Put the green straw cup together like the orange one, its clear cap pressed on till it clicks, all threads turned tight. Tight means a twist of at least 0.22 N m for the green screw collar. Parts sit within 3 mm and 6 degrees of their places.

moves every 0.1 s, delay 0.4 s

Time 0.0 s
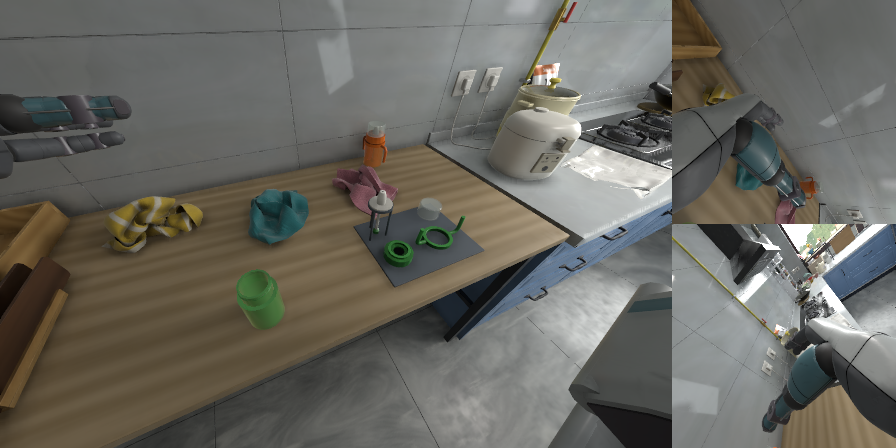C544 R584487365476530592597504524119t521486652i530630654m506630655e667516274 L430523319564511576574466442119t521513652i530370654m506370654e360591207

hold
B498498500
B492493500
B484485500
B476478500
B470472500
B465467501
B462464501
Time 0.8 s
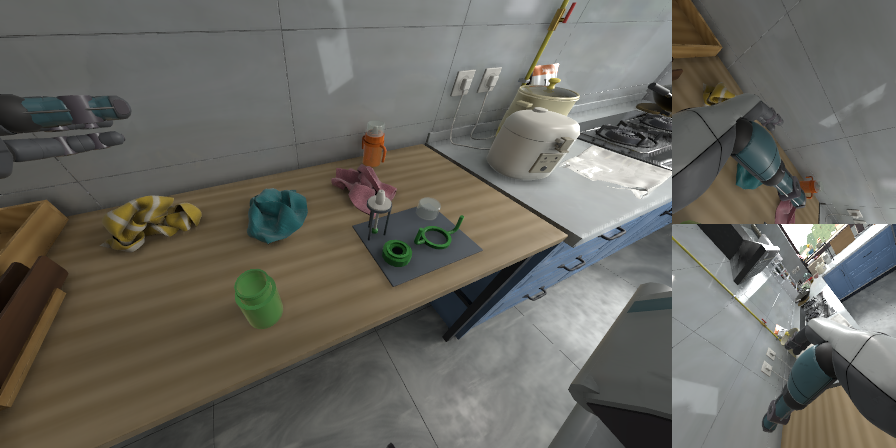C544 R584487365476530592597504524119t521486652i530630654m506630655e667516274 L430523319564511576574465442119t521513652i530370654m506370654e360591207

B461463501
B462465500
B464467500
B469471500
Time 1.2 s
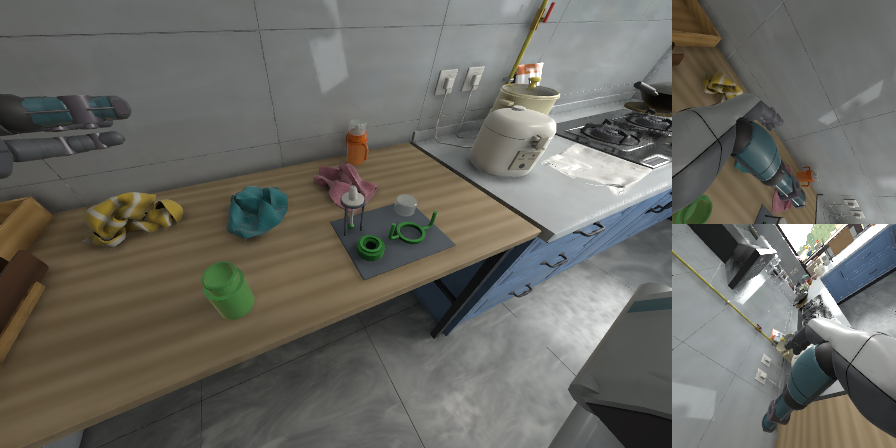C544 R584487365476530592597504524119t521486652i530630654m506630655e667516274 L430523319564511576574466442119t521513652i530370654m506370654e360591207

B475477501
B483484500
B491492500
hold
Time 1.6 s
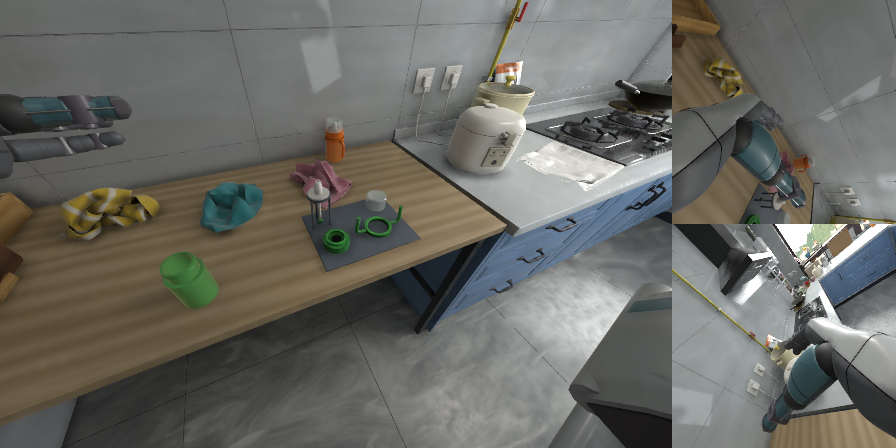C544 R584487365476530592597504524119t521486652i530630654m506630655e665516274 L430523319564511576574466442119t521513652i530370654m506370654e357591208

hold
hold
hold
hold
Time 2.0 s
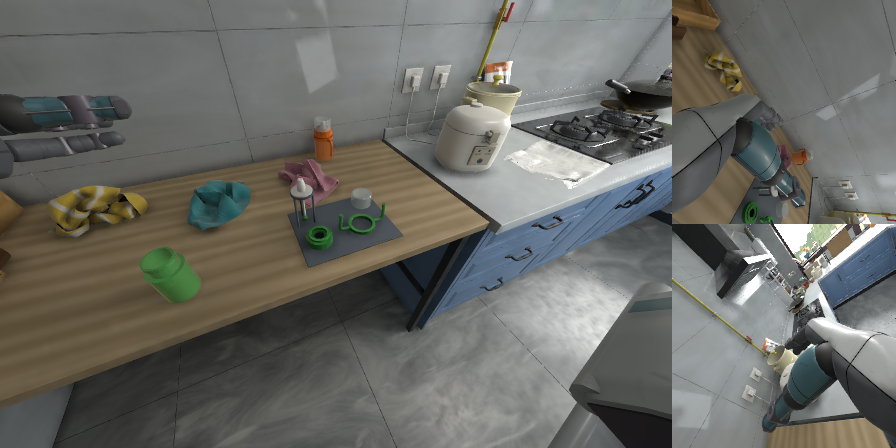C544 R584487365475530592597504524119t521486652i530630654m506630655e667516274 L430523319564511576574466442119t521513652i530370654m506370654e359591207

R500507504500497500500t500502501i500498501m500498500 L496496496500501502500t500498501i500502501m500502500
R496515510500494500500t500505501i500495501m500494500 L490495491499501505500t500495501i500505501m500506500
R493528517500488500500t500508501i500492501m500491500 L481499483499502509500t500492501i500506501m500509500
R491540523500483500500t500510501i500491500m500490500 L475508477499503513500t500493501i500505500m500505500
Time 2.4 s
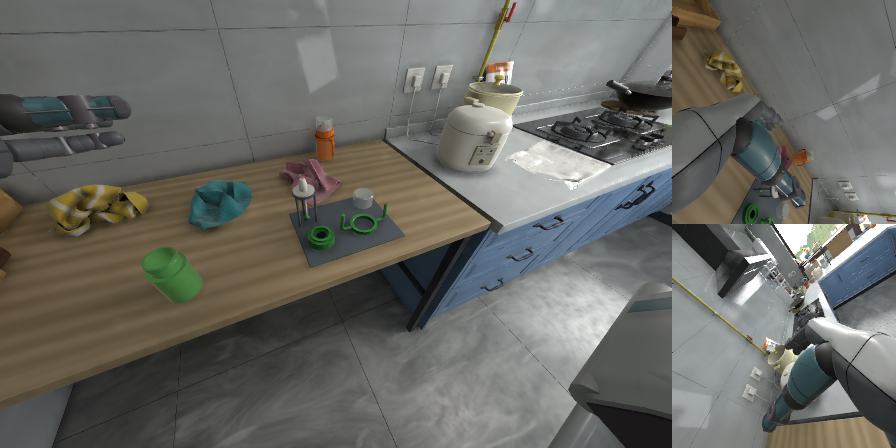C544 R584487365476530592597504524119t521486652i530630654m506630655e667516274 L430523319564511576574466442119t521513652i530370654m506370654e360591207

R490551528500478500500t500510500i500490500m500490500 L471524474499504515500t500494500i500504500m500505500
R488556529500475500500t500511500i500490500m500489500 L472537474498504515500i500504500m500504500
R487557526500474500500t500511500i500490500m500489500 L476547478498504512500t500496500i500502500m500502500
R486554522500475500500t500511500i500490500m500489500 L481548483499503510500t500488501i500508501m500505500
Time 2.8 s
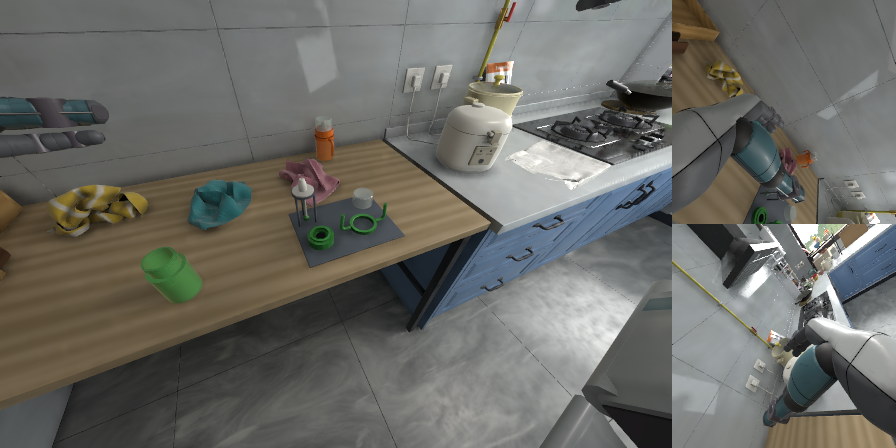C544 R582495370466530589594504535109t522493653i530622655m506623654e669517267 L425523315564517575576471441110t522507653i530377655m506377654e357588201

R485551519500475500500t500511500i500489500m500489500 L484549486500503508500t499500500i500501500m500501500e513501438
R485550516500475500500t500510500i500489500m500489500 L486549488500502507500t500503500e510490441
R485549514500474500500t500510500i500489500m500489500 L487549489499501506500e509485446
R485545511500476499500t500509500i500489500m500489500 L490545490499501506500
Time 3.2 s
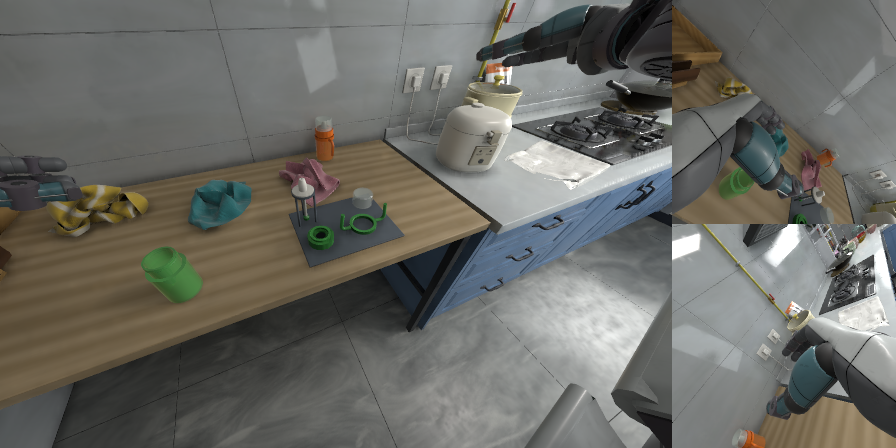C544 R576514380442530575580503560085t522505653i530611655m506611654e672520252 L415535306564530571577484438101t522502653i530381655m506381654e356587172

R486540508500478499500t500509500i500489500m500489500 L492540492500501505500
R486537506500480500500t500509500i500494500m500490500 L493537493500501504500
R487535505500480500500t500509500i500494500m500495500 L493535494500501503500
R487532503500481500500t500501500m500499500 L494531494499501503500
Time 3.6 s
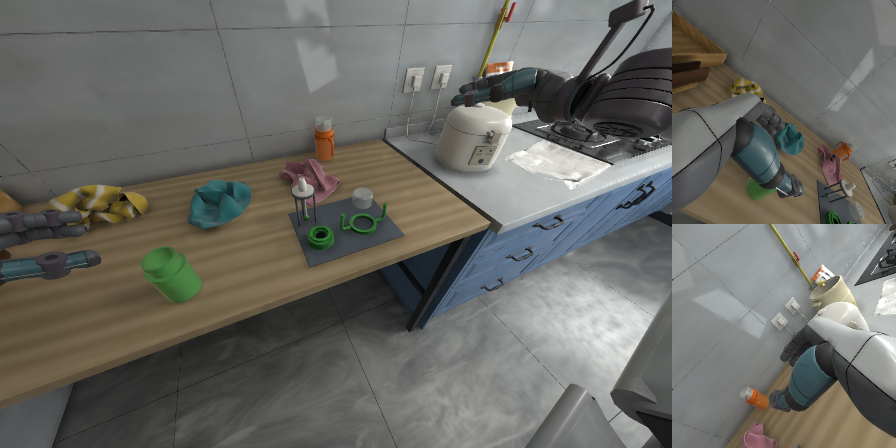C544 R568536386417531547550502586055t522519653i530595655m506595655e672522249 L409558300562537569576492435099t521502654i530382655m506382654e360584148

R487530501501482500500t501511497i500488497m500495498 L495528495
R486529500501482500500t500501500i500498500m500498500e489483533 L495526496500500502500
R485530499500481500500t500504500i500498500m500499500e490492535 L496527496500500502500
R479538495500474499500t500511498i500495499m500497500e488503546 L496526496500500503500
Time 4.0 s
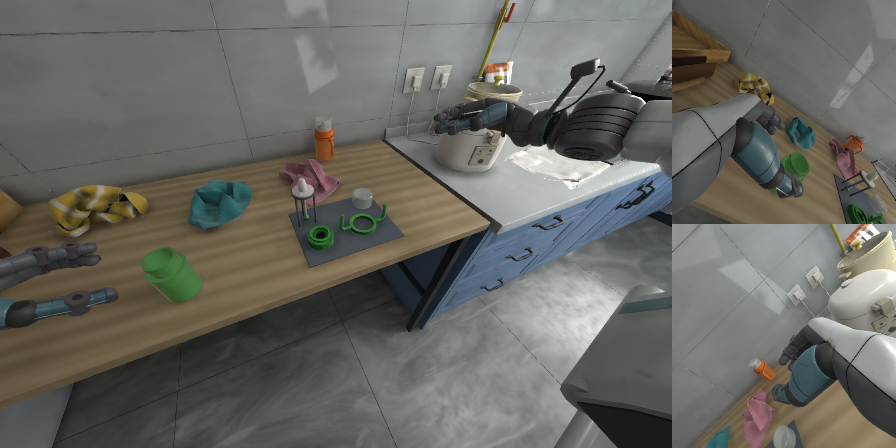C544 R562550387408531522524502597035t522530653i530586655m506585655e671515257 L406572298561541568575497434100t522502654i530382655m506382654e365584137

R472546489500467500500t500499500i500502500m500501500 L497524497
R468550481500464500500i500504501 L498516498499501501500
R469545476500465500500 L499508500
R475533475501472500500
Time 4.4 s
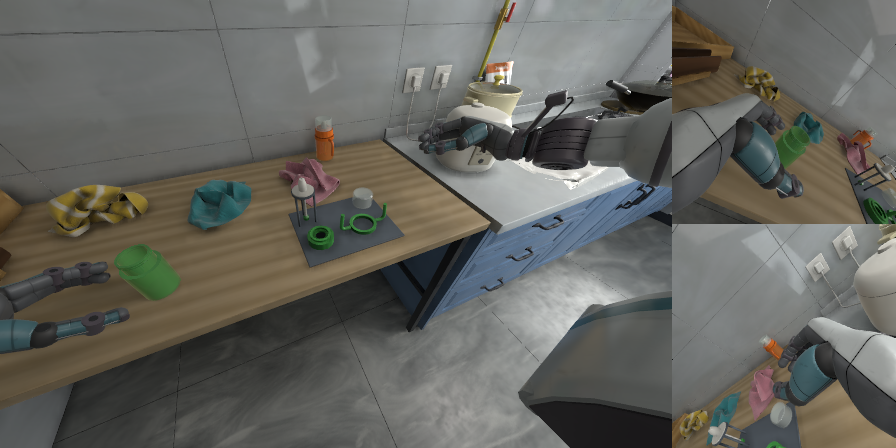C544 R556560386405531502502501600028t522533653i530581654m506583654e666507270 L404582296560542568575499434100t522502654i530382655m506382654e368586132

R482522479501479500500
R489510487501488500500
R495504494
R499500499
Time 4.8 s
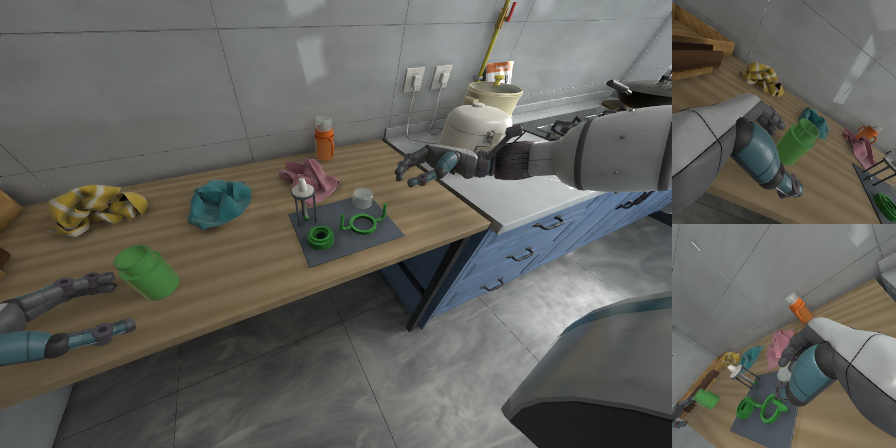C544 R544580375417532455452500588029t522533653i530583655m506583654e660515292 L403589295560544567574500433100t522502654i530382655m506382654e370586129

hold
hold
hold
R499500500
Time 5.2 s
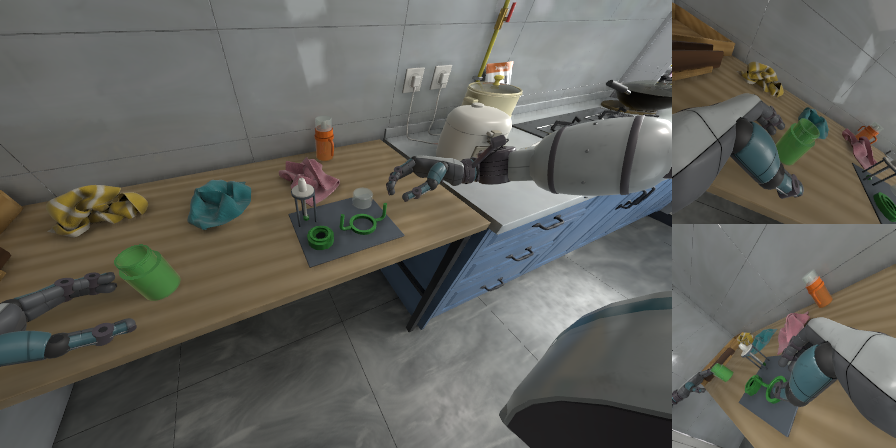C544 R540585370424532443440500580030t522533653i530583655m506583654e657522299 L403588295560544567574500433100t522502654i530382655m506382654e370587129

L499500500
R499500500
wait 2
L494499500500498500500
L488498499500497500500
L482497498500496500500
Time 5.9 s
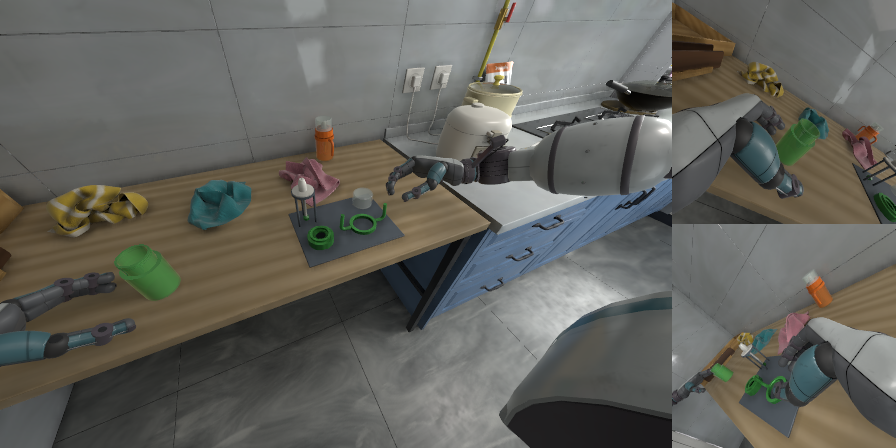C544 R540585370424533444440500580030t522533653i530583655m506583654e657522299 L403588295560544567574500433100t522502654i530382655m506382654e370586129

L479496498500495500500e501496494
L480496498500495500500e501497495
L484497499500496501500e501498496
L491498499
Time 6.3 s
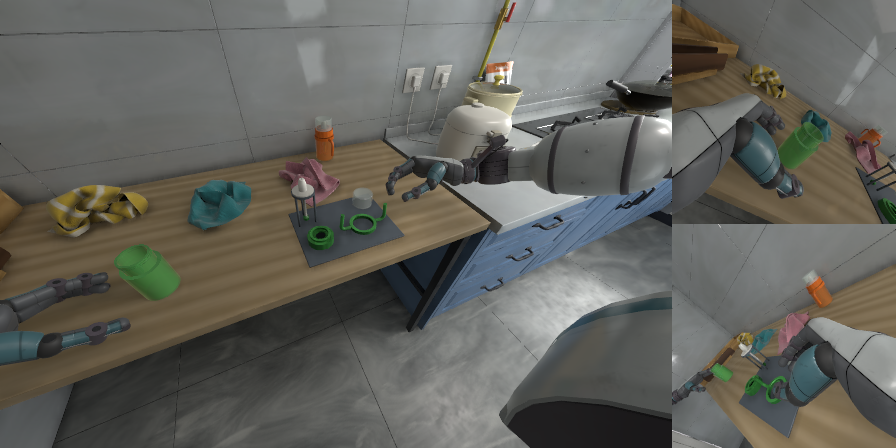C544 R540585370424533444440500580030t522533653i530583655m506583654e657522299 L400588295558544568576500435100t522502654i530382655m506382654e370586129

hold
hold
hold
hold
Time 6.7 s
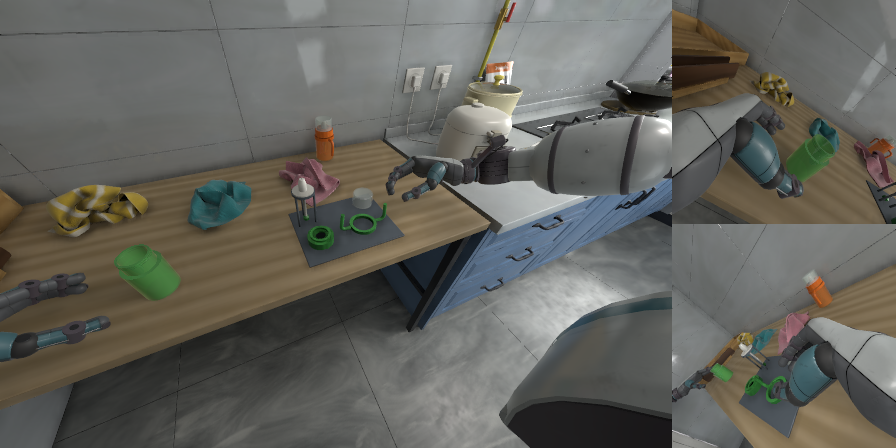C544 R540585370424533444440500580030t522533653i530583655m506583654e657522299 L392587294554544572580500440100t522502654i530382655m506382654e370585127

R497503499 L503502504
R493507498 L507504510
R488513495 L513507518
R485517493500499500500 L518509524
R485518491 L520510526
